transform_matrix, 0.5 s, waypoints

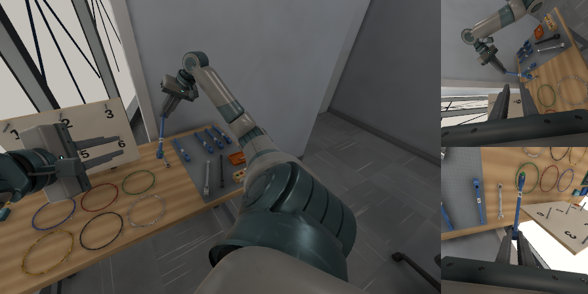R 621 -604 230, 57 18 -80, 50 70 51, 13. L 495 -291 327, 25 -86 -45, -47 30 -83, 24. Camera 94 -80 627, 35 -69 -63, -89 -45 0
right matrix: -0.651 0.505 0.567 0.621 0.695 0.697 0.178 -0.604 -0.306 0.510 -0.804 0.230; gripper: 0.013
left matrix: -0.846 -0.472 0.247 0.495 -0.419 0.302 -0.857 -0.291 0.330 -0.828 -0.453 0.327; gripper: 0.024

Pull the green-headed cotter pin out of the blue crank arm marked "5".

right matrix: -0.706 0.478 0.523 0.630 0.708 0.466 0.530 -0.524 0.009 0.744 -0.668 0.246; gripper: 0.003
left matrix: -0.586 -0.645 0.491 0.487 -0.636 -0.010 -0.771 -0.249 0.502 -0.764 -0.405 0.336
